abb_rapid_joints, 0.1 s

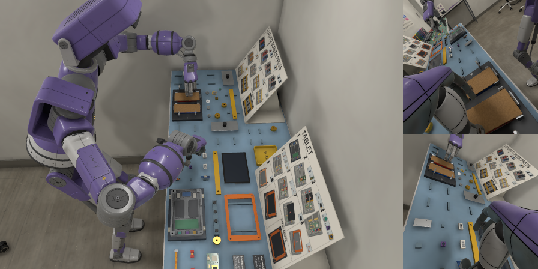R joints 82 59 -77 121 72 -50 0, 416 -110 122, 0 1 -100, 49 87 0, 36, tips 15 11 112, 15 82 114, 6 43 74, -10 40 66. L joints 34 59 -14 86 98 -85 -85, 396 356 63, 1 -1 -100, -5 100 -1, 46, tips 15 -13 124, 24 -74 125, 6 -75 125, -10 -40 66. Torso joints 477. Base. Camera 429 -907 1112, 2 68 -74, 100 -2 0
T_ROB_R: MoveAbsJ [81.7,59.1,-77.4,120.7,71.9,-49.8,0.0], vmax, fine, tool0;
T_ROB_R: g_MoveTo 36.3;
T_ROB_R: Set_thumb [14.8,11.5,112.2];
T_ROB_R: Set_index [15.3,82.2,113.6];
T_ROB_R: Set_middle [6.0,43.4,74.3];
T_ROB_R: Set_ring [-10.2,40.0,65.9];
T_ROB_L: MoveAbsJ [34.0,59.4,-13.9,86.5,97.9,-85.5,-84.6], vmax, fine, tool0;
T_ROB_L: g_MoveTo 46.2;
T_ROB_L: Set_thumb [14.8,-13.5,124.4];
T_ROB_L: Set_index [24.1,-74.3,125.3];
T_ROB_L: Set_middle [6.3,-75.1,125.1];
T_ROB_L: Set_ring [-10.2,-40.5,65.5];
Set_torso [476.7];
Set_base [0.0,0.0,0.0];

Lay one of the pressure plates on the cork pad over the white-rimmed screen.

T_ROB_R: Set_thumb [14.8,11.4,112.2];
T_ROB_R: Set_index [14.6,82.0,113.0];
T_ROB_R: Set_middle [6.0,43.4,74.4];
T_ROB_R: Set_ring [-10.2,40.1,65.2];
T_ROB_L: MoveAbsJ [36.9,57.6,-13.4,85.4,93.9,-79.0,-70.3], vmax, fine, tool0;
T_ROB_L: g_MoveTo 31.6;
T_ROB_L: Set_thumb [14.8,-23.5,124.4];
T_ROB_L: Set_index [24.1,-69.3,125.3];
T_ROB_L: Set_middle [6.3,-70.1,125.1];
T_ROB_L: Set_ring [-10.2,-40.6,66.1];
